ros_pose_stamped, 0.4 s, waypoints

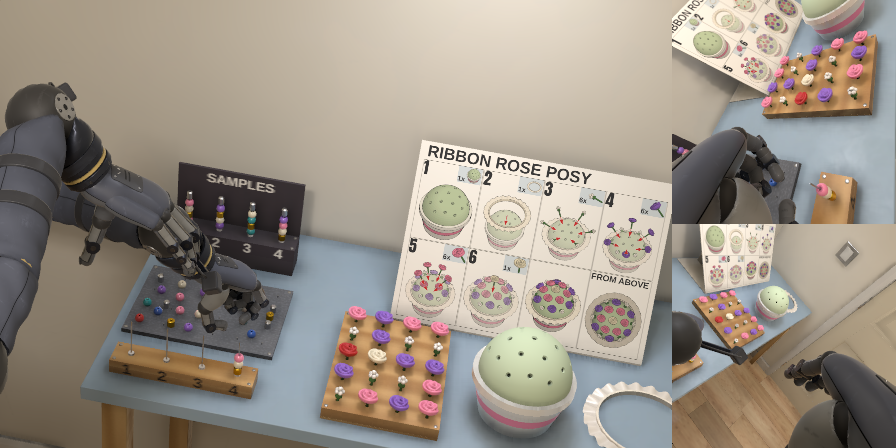R 502 -128 362, 0 0 -100, 100 0 0, 96, tips 15 -12 123, 21 106 124, 4 106 125, -13 107 122, -28 104 102. L 649 52 97, 1 0 -100, -92 -38 0, 9, tips 17 -30 107, 18 -64 108, 6 -43 74, -10 -40 66, -22 -40 58. Camera 459 -1225 1162, 21 81 -56, 98 -17 11
right_pose: {position: {x: 0.5021, y: -0.1281, z: 0.3623}, orientation: {x: -0.707, y: -0.707, z: 0.000, w: 0.001}}
right_gripper: {position: 0.0960}
right_thumb: {thumb_x: 0.0149, thumb_y: -0.0120, thumb_z: 0.1231}
right_index: {index_x: 0.0211, index_y: 0.1056, index_z: 0.1242}
right_middle: {middle_x: 0.0039, middle_y: 0.1063, middle_z: 0.1253}
right_ring: {ring_x: -0.0126, ring_y: 0.1067, ring_z: 0.1216}
right_little: {little_x: -0.0281, little_y: 0.1043, little_z: 0.1022}
left_pose: {position: {x: 0.6487, y: 0.0523, z: 0.0974}, orientation: {x: -0.832, y: 0.555, z: -0.003, w: 0.001}}
left_gripper: {position: 0.0086}
left_thumb: {thumb_x: 0.0174, thumb_y: -0.0300, thumb_z: 0.1066}
left_index: {index_x: 0.0177, index_y: -0.0642, index_z: 0.1077}
left_middle: {middle_x: 0.0065, middle_y: -0.0430, middle_z: 0.0736}
left_ring: {ring_x: -0.0096, ring_y: -0.0402, ring_z: 0.0655}
left_little: {little_x: -0.0216, little_y: -0.0398, little_z: 0.0584}

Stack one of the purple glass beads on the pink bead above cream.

right_pose: {position: {x: 0.5023, y: -0.1274, z: 0.3622}, orientation: {x: -0.707, y: -0.707, z: 0.000, w: 0.000}}
left_pose: {position: {x: 0.6084, y: 0.1287, z: 0.0625}, orientation: {x: -0.811, y: 0.585, z: -0.002, w: -0.001}}
left_gripper: {position: 0.0084}
left_thumb: {thumb_x: 0.0173, thumb_y: -0.0303, thumb_z: 0.1067}
left_index: {index_x: 0.0172, index_y: -0.0638, index_z: 0.1075}
left_middle: {middle_x: 0.0065, middle_y: -0.0431, middle_z: 0.0738}
left_ring: {ring_x: -0.0096, ring_y: -0.0401, ring_z: 0.0663}
left_little: {little_x: -0.0216, little_y: -0.0388, little_z: 0.0593}
